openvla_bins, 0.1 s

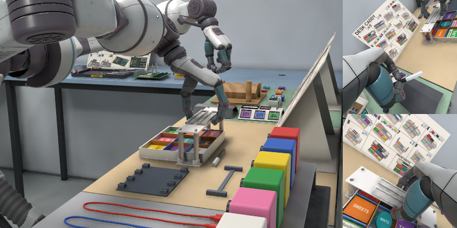R 88 5 1290, 2 97 23, 94 7 -34, 53, tips 22 20 153, 33 93 155, 9 93 155. L 166 -147 1683, 2 97 24, -57 -19 80, 0, tips 24 -45 133, 28 -69 136, 9 -56 80. Base. Camera 406, -2 -97 -23

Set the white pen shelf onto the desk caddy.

128 129 128 128 128 128 122 128 127 128 128 129 128 128 129 128 128 128 128 128 128 128 0 128 128 128 128 128 128 128 128 128 128 128 128
